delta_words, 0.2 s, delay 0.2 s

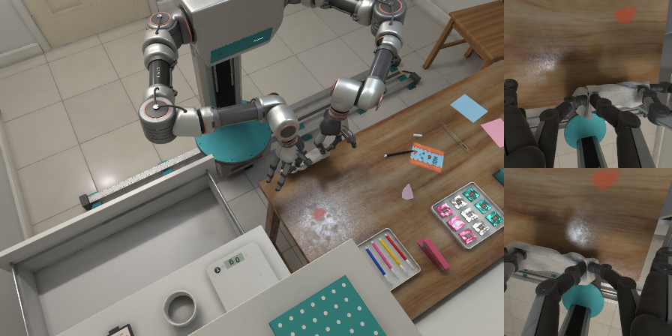R 152 1023 582, 25 97 -5, -73 15 -67, 0, tips 0 -11 145, 23 100 132, 0 7 145, -23 99 132. L 259 1011 641, -9 97 -24, -92 -17 -36, 1, tips 0 11 145, 23 -100 131, 0 -8 145, -23 -100 131. Base. Camera 1857, 1 87 49, 100 -1 0

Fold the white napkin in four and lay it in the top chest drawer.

R right 37 up 4 near 66 tipnear 6 cw 1 tipright 3t500503499i500503498m500494497r500500501 L right 36 up 3 near 65 tipnear 6 tipright 4 close 1t500497499i500500500m500508497r500501500 B500500500
